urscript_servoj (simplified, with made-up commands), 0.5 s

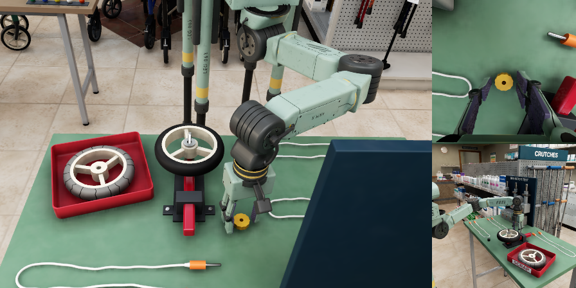R joints -20 101 83 85 79 98 -67, 740 -226 24, 0 0 -100, 0 -100 0, 49. Torso joints 568. Camera 1174 -445 670, -69 24 -68, 28 96 6
servoj([-0.3493, 1.7670, 1.4404, 1.4912, 1.3828, 1.7121, -1.1702])
rq_move(151)
set_torso([0.568])

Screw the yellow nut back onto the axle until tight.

rq_move(194)
